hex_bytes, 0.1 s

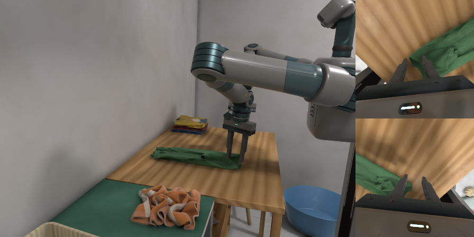R 314 398 1297, -8 99 -8, 99 9 11, 50. L 253 435 1076, -4 100 4, -75 -6 66, 50. Base. Camera 1254, 0 24 97, 100 -1 0

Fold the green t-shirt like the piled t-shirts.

7FA8038078008008009C97F77FB8108008008009B1800800800
